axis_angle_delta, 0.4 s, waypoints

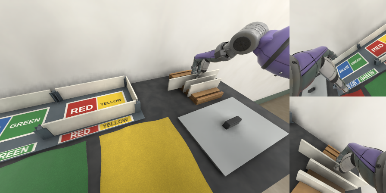R 561 -414 65, 9 0 -100, 100 1 9, 1, tips 15 39 125, 20 55 125, 5 55 125, -13 55 122. L 470 360 228, 0 0 -100, -100 0 0, 96, tips 15 12 123, 21 -106 124, 4 -106 125, -12 -107 122. Base. Head -20 41. Camera 211 -29 336, 71 -26 -66, -34 -94 0

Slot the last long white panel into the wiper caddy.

right position: 0.1 0.0 1.7; rotation: -0.18 -0.98 0.06 0.8; gripper: 0.0; thumb: 0.3 2.3 -0.9; index: -0.1 -1.2 -0.5; middle: 0.0 -0.5 -0.3; ring: 0.1 -0.5 -0.2
base: 0.0 -0.1 0.0
